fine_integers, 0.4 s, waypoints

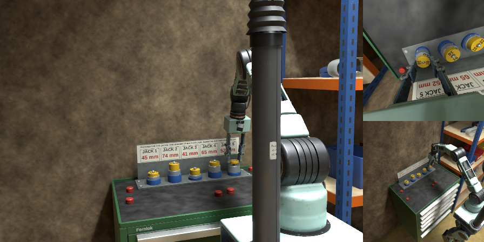R 682 -115 87, 21 1 -98, -2 100 0, 41. Base. Camera -647 432 440, 96 -23 -13, -24 -97 -3
68227,-11483,8673,-295,29329,90,4072,0,0,0

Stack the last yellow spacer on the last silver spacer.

68302,-11514,7570,-293,29336,86,5294,-14,-2,1
